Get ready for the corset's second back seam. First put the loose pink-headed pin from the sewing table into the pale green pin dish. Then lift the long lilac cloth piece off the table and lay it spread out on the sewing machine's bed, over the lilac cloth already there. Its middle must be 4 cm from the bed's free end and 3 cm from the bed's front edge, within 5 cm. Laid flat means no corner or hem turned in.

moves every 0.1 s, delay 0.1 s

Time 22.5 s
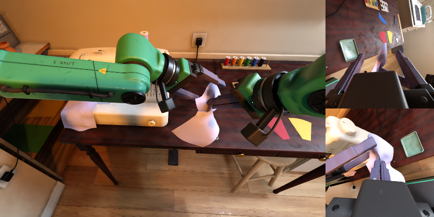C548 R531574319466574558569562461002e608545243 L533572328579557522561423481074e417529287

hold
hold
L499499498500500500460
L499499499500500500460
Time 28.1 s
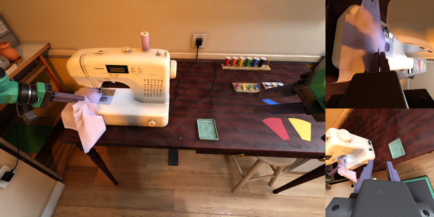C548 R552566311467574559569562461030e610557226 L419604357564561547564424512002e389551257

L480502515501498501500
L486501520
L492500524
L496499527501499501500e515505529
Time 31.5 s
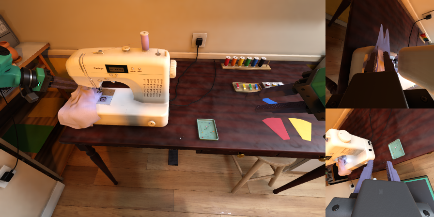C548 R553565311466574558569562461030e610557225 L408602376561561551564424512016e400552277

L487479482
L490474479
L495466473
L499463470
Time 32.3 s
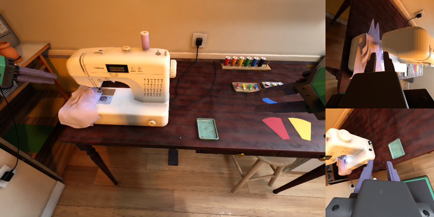C548 R553565312466574559569562461030e610556226 L402584361561561551565425512016e390549261

L511515498
L521530495
L524534496
L521532499
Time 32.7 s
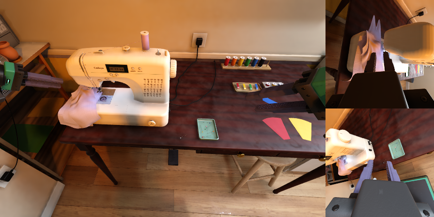C548 R553565311467574559569562461030e610556226 L408593360562561550564425512016e389551258

L516528501
L511522503
L501514506
L491507509
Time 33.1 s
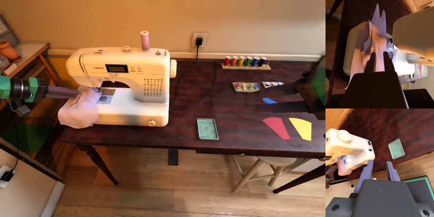C548 R553565311467574559569562461030e610556226 L414604361562561550564424512016e390553260

L485503510
L483501510
L482500510
L483498509e513498522
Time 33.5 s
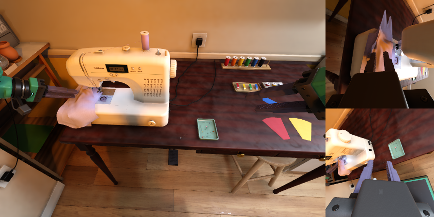C548 R553565311467574559569562461030e610556226 L408606366562560550564424512016e394554268

L483492504
L484483499
L488474490
L494465484
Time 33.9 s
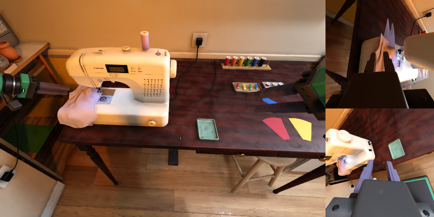C548 R553566311467574558569562461030e610557225 L400601367562560550564424512016e395552270

L502458481
L509458483
L508473490
L504490496
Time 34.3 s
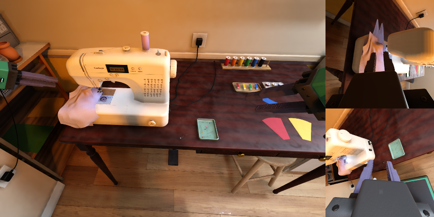C548 R553565311467574559569562461030e610557226 L401585361561561551565425512016e390549261

hold
hold
hold
hold
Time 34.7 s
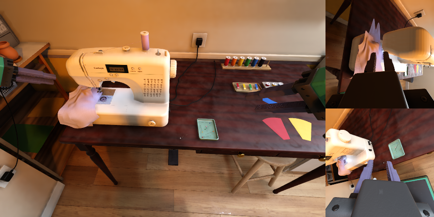C548 R553566311467574558569562461030e610556225 L402584360562561550564424512016e390549260

hold
hold
hold
hold
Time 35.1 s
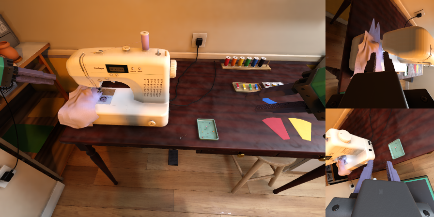C548 R553566311467574559569562461030e610556226 L402584360562561550564424512016e390549260

hold
hold
hold
hold
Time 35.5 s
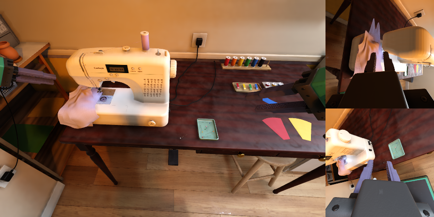C548 R553566311467574559569562461030e610556226 L402584360562561550564424512016e390549260

done
